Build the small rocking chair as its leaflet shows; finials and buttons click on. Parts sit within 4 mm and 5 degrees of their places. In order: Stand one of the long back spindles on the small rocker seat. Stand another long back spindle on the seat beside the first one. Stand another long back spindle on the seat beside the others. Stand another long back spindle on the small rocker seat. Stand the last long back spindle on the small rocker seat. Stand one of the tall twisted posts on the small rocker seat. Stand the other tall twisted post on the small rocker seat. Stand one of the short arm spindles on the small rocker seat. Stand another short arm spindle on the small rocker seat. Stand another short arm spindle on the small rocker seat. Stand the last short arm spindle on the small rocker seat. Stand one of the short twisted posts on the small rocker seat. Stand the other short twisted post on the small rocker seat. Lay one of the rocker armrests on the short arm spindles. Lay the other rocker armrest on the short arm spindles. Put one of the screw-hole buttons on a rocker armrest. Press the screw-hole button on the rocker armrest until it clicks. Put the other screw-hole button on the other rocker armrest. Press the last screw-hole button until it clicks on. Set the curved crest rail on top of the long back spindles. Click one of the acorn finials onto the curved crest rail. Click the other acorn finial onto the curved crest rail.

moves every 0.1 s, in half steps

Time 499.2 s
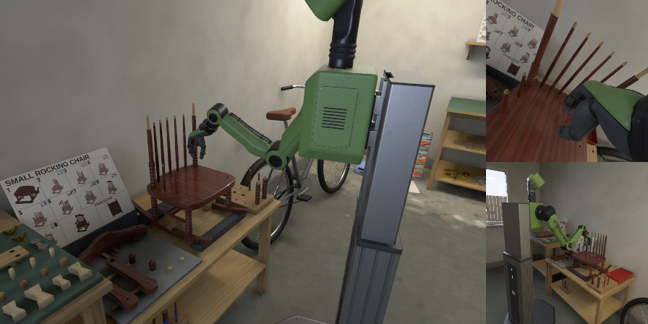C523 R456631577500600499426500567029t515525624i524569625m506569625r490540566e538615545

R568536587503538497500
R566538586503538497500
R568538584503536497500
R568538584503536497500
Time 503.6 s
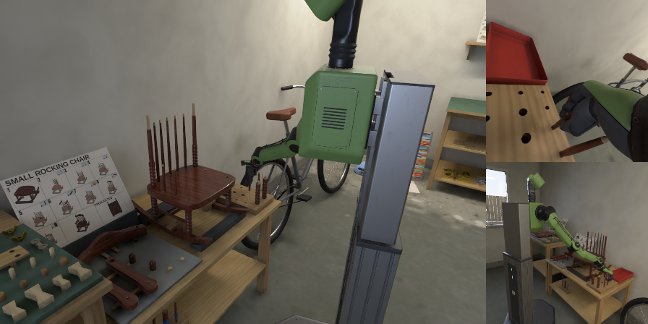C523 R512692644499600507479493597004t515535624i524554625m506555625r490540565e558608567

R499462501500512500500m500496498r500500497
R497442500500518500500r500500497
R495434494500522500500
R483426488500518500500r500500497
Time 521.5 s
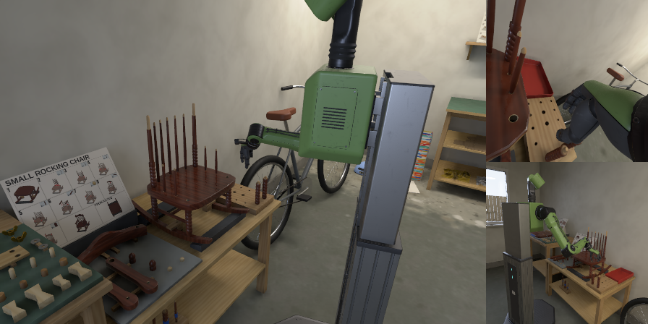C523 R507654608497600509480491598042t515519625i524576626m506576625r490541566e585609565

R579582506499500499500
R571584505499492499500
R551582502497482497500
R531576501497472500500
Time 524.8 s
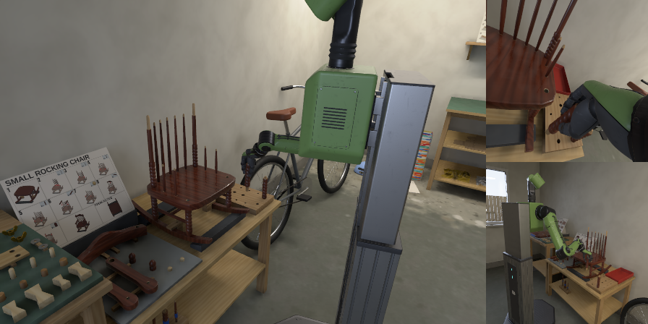C523 R507654587496600506450493586018t515531624i524562626m506565625r490541558e596611559

R446446425499472499500r500501499
R443448424499472499500
R439450426500470500500
R436452428499470501500
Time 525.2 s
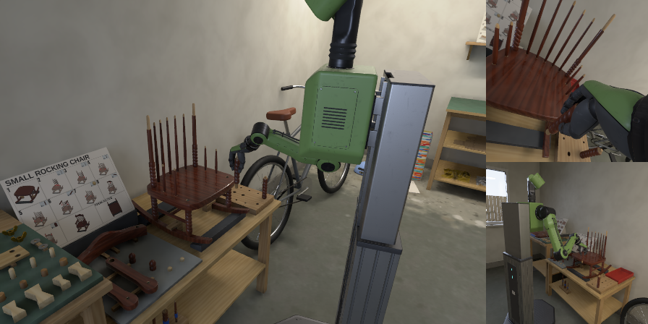C523 R494643572496600505433493574018t515531624i524562626m506565625r490542557e585619550

R430454431499468501500
R426458435500466500500
R420462438500466500500
R417466440499466501500
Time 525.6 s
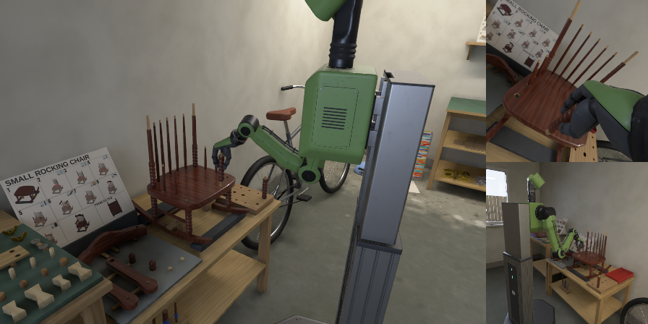C523 R478634558494600504417493555018t515531624i524562626m506565625r490542557e566625537

R416472442499468501500
R413478442500466500500
R410486442500466500500
R413504447500470500500
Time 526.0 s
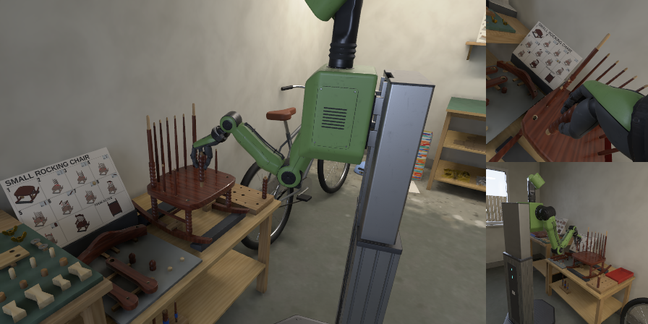C523 R459630547494600502406493533018t515531624i524562626m506565625r490542557e546624525

R421528453500476500500
R440542465499482501500
R465546480500490503500
R486534491
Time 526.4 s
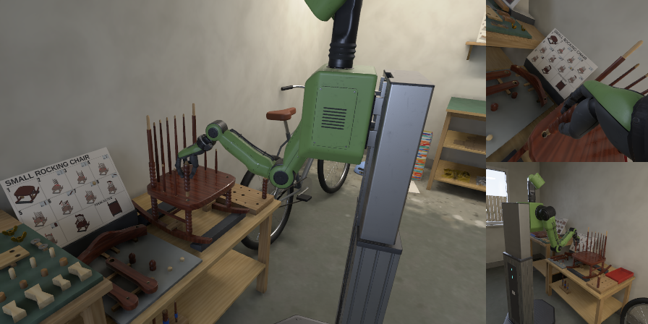C523 R448639540493600502403493522018t515531624i524562626m506565625r490542557e538622518

R497518497
R500504500500500500500
hold
hold
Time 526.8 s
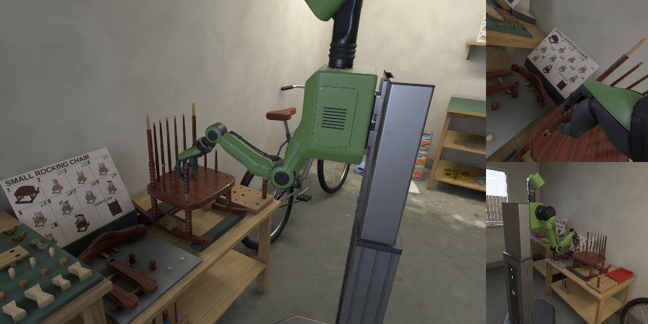C523 R448640540493600502403493522018t515531624i524562626m506565625r490542557e539623518

R503502500
R506506500
R504506499
R504504499
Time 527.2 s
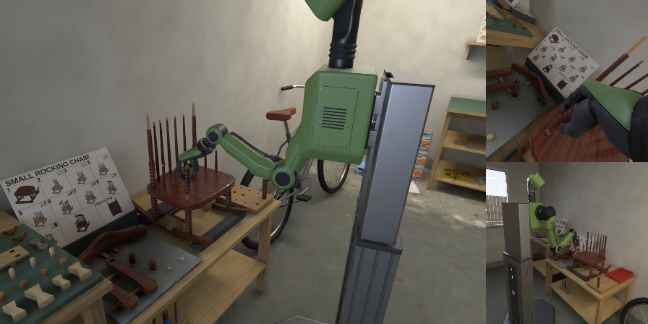C523 R449641540493600502403493522018t515531624i524562626m506565625r490542557e540623518

hold
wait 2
R499502501
R497504500
R497508500
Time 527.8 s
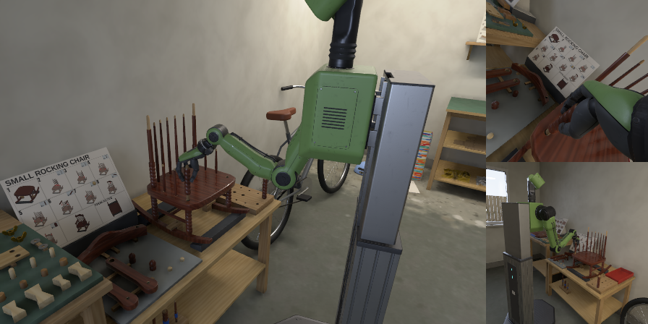C523 R449641540493600502403493522018t515531624i524562626m506565625r490542557e540623518

R499512499
R501510499
hold
hold
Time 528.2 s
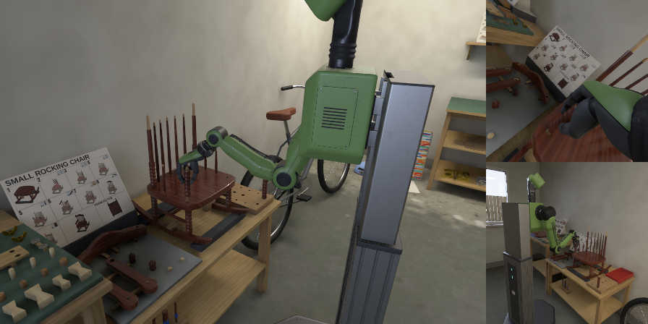C523 R449643540493600502403493522018t515531624i524562626m506565625r490542557e541623517

hold
R499514499501498499500
R497526497503494497500
R497526497503494497500
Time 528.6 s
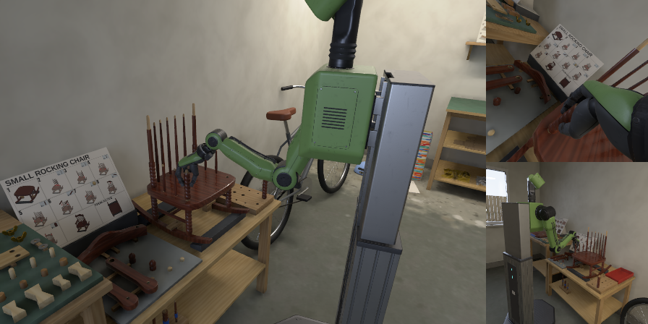C523 R448647540494600503402494520018t515531624i524562626m506565625r490542557e541623517

R496516498501496499500
R499510499
hold
hold
Rt500503499i500498499m500498499
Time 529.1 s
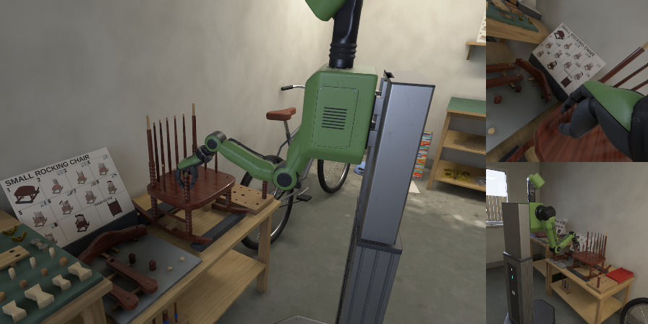C523 R448648540495600503402494518018t515530624i524562625m506565625r490542557e541623517

Rt500499500i500499500m500499500
Rt500499500i500502500m500502500
Rt500498500i500503500m500503500
Rt500497500i500505500m500505500
R500500500500500500500t500492500i500509500m500508500r500499502
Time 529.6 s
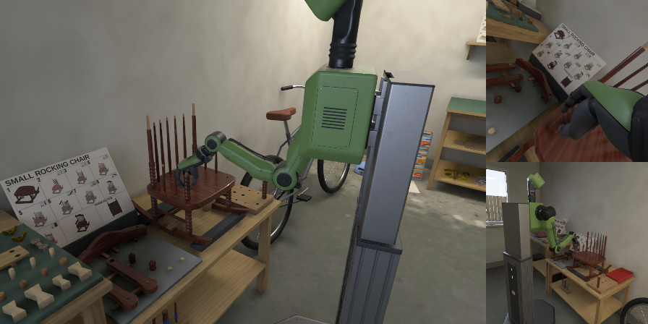C523 R448648540495600503402494519026t515527624i524566625m506569625r490542557e541623517

Rt500490500i500511500m500508500r500499505
Ri500508500r500498506
Rr500499505
Rr500499504
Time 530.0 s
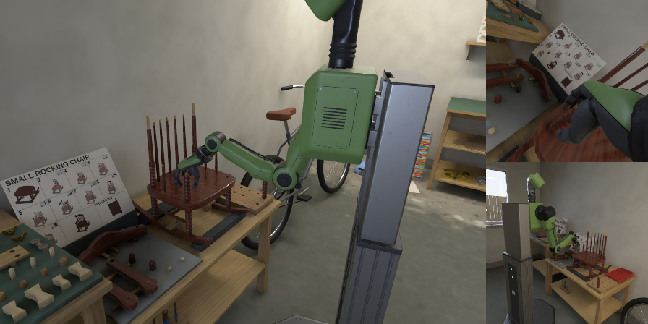C523 R448648540495600503402494519043t515518624i524576625m506576625r490540564e541623517

hold
hold
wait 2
R500468500
R500436500
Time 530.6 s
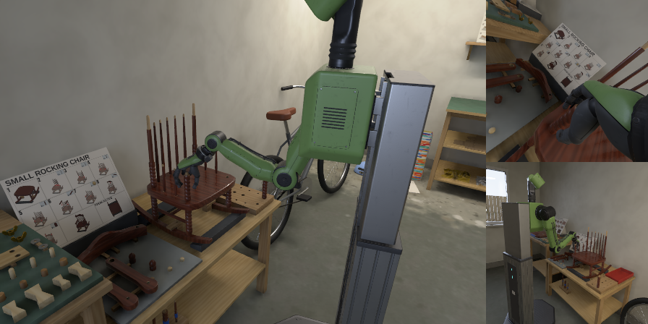C523 R448648540495600503402495519043t515518624i524576625m506576625r490540566e541623517

R501412501
R508408506499502499500
R526424528497514497500
R542452548494528497500
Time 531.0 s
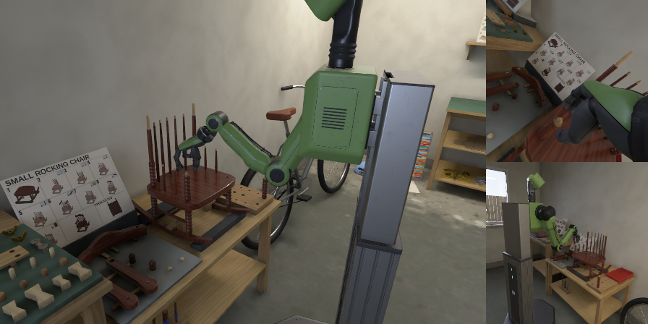C523 R449629541495600503402494520043t515518624i524576625m506576625r490540566e535621521

R552482558493536496500
R554504561493538496500
R553518563494538497500
R553524563496538496500
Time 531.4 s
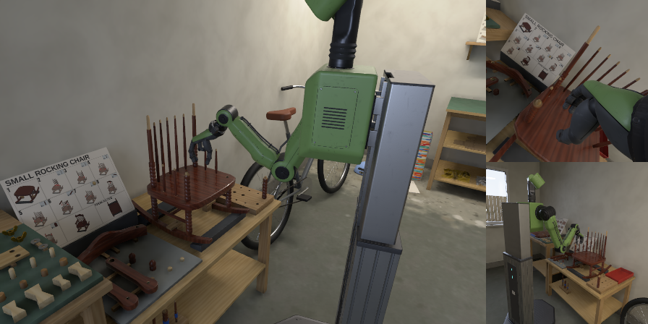C523 R460627553498600499411498545043t515518624i524576625m506576625r490540566e543622532

R556528563496538496500
R556530563499538496500
R556532563499538496500
R556532563499538496500
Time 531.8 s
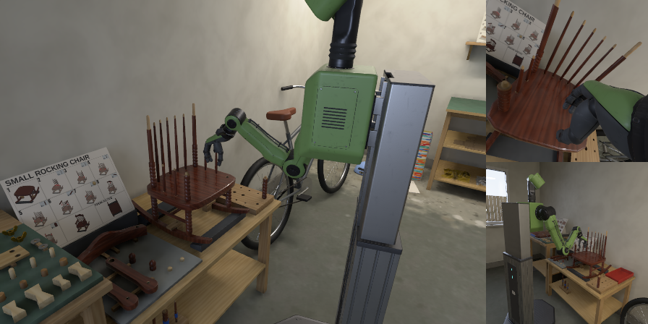C523 R474634568500600496430503571043t515518624i524576625m506576625r490540566e554622542

R556532563500538494500
R557532561500538494500
R556534560500538494500
R556534560502538496500
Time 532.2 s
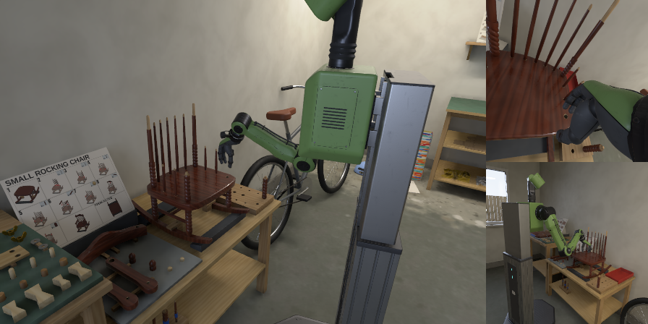C523 R486641581502600495453505588043t515518624i524576625m506576625r490540566e565620551

R557534559502538496500
R557534559503538497500
R557534559504538496500
R559532557504538496500
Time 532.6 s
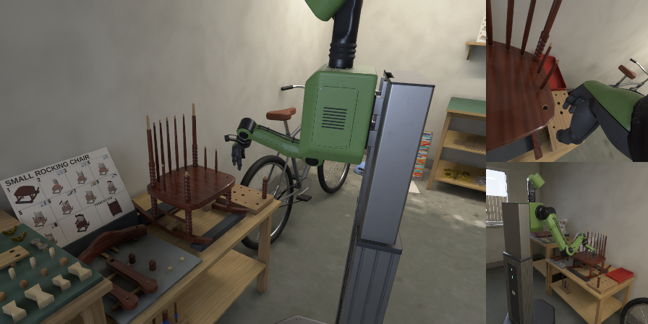C523 R496648591503600496476505597043t515518624i524576625m506576625r490540566e573616558

R557532556504538496500
R557534556506538497500
R559534554507538499500
R562536555507538499500
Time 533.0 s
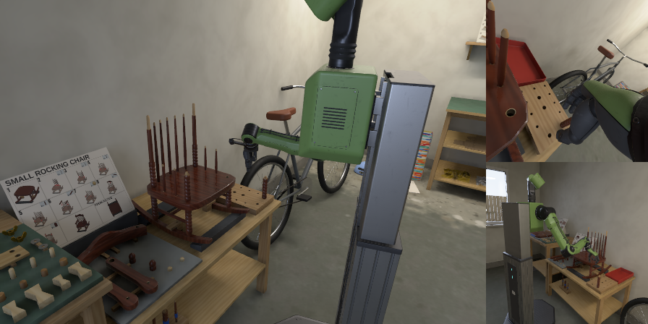C523 R509655603504600498505502600043t515518624i524576625m506576625r490540566e579612562

R563538556507538499500
R563540559508536500500
R566546559510528502500
R565550555510518502500
